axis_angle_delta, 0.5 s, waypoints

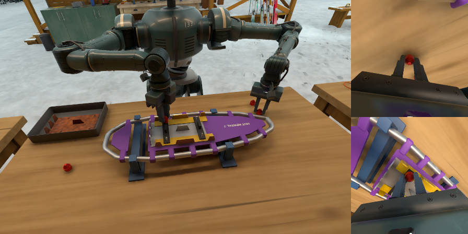R 434 -79 107, 0 1 -100, -79 61 1, 23. L 350 349 22, -1 0 -100, -60 -80 1, 23. Base. Camera 917 -69 501, -77 5 -64, 10 99 -4

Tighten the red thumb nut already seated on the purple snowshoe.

right position: 0.1 0.0 -0.1; rotation: 0.00 0.01 -1.00 62.9; gripper: 0.0
left position: 0.0 0.1 0.0; gripper: 0.0
